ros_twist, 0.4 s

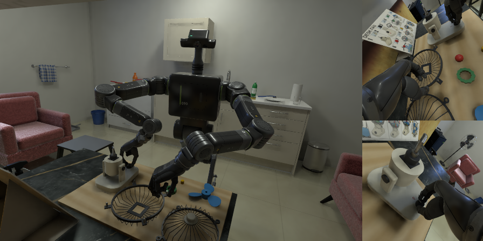R 384 -210 805, 0 0 -100, 19 -98 1, 15, tips 15 32 124, 23 62 124, 5 63 124, -10 43 56, -22 41 51. L 561 40 839, 0 0 -100, -28 96 0, 22, tips 15 -28 124, 24 -65 126, 6 -65 125, -10 -40 66, -22 -39 59. Base. Camera 1086 239 1267, -92 -27 -28, -30 95 6

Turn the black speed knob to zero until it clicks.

right_twist: {linear: {x: 0.002, y: -0.001, z: 0.023}, angular: {x: 0.00, y: 0.00, z: 0.00}}
right_gripper: {position: 0.001}
right_thumb: {thumb_x: 0.000, thumb_y: 0.000, thumb_z: 0.000}
right_index: {index_x: 0.000, index_y: 0.000, index_z: 0.000}
right_middle: {middle_x: 0.000, middle_y: 0.000, middle_z: 0.000}
right_ring: {ring_x: 0.000, ring_y: 0.000, ring_z: 0.000}
right_little: {little_x: 0.000, little_y: 0.000, little_z: 0.000}
left_twist: {linear: {x: 0.002, y: -0.001, z: -0.001}, angular: {x: 0.00, y: 0.00, z: 0.00}}
left_gripper: {position: 0.022}
left_thumb: {thumb_x: 0.000, thumb_y: 0.000, thumb_z: 0.000}
left_index: {index_x: 0.000, index_y: 0.000, index_z: 0.000}
left_middle: {middle_x: 0.000, middle_y: 0.000, middle_z: 0.000}
left_ring: {ring_x: 0.000, ring_y: 0.000, ring_z: 0.000}
left_little: {little_x: 0.000, little_y: 0.000, little_z: 0.000}
cmd_vel: {linear: {x: 0.000, y: 0.000}, angular: {z: 0.000}}
